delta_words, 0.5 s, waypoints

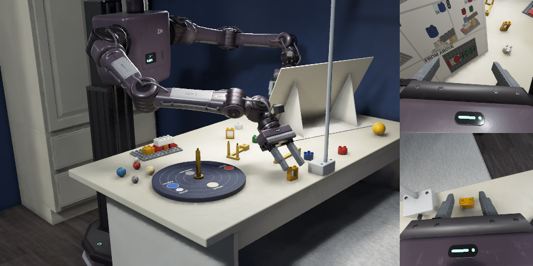R 257 554 1375, 43 64 -64, -83 0 -56, 51. L 330 492 1971, -22 57 -79, -96 0 27, 110. Base. Camera 604, -1 31 95, 100 3 0

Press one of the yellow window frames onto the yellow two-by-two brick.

R down 10 tipaway 0 L right 0 tipaway 0 B500500500
